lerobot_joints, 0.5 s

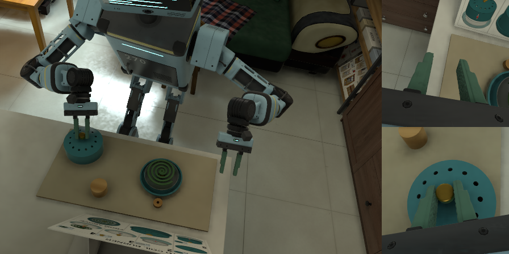R joints 77 32 -51 128 -147 89 44, 522 -86 95, 67 30 -68, 42 -91 0, 23. L joints 53 71 -4 123 -124 84 40, 520 448 174, 70 11 -70, 16 -99 0, 34. Torso joints 398. Base. Camera 1112 364 1067, -63 -7 -78, -28 95 14
{"right_j1.pos": 77.3, "right_j2.pos": 31.7, "right_j3.pos": -50.7, "right_j4.pos": 128.0, "right_j5.pos": -146.8, "right_j6.pos": 88.9, "right_j7.pos": 44.0, "right_grip.pos": 21, "left_j1.pos": 53.2, "left_j2.pos": 71.2, "left_j3.pos": -4.3, "left_j4.pos": 123.0, "left_j5.pos": -123.8, "left_j6.pos": 83.9, "left_j7.pos": 40.1, "left_grip.pos": 31, "t1.pos": 397.5, "forward.pos": 0.0, "left.pos": 0.0, "turn_left.pos": 0.0}

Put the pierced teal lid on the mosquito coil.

{"right_j1.pos": 83.3, "right_j2.pos": 24.9, "right_j3.pos": -51.1, "right_j4.pos": 124.2, "right_j5.pos": -142.7, "right_j6.pos": 91.0, "right_j7.pos": 41.2, "right_grip.pos": 0, "left_j1.pos": 53.0, "left_j2.pos": 71.3, "left_j3.pos": -4.2, "left_j4.pos": 123.0, "left_j5.pos": -123.7, "left_j6.pos": 83.8, "left_j7.pos": 40.1, "left_grip.pos": 31, "t1.pos": 397.6, "forward.pos": 0.0, "left.pos": -0.1, "turn_left.pos": 0.0}
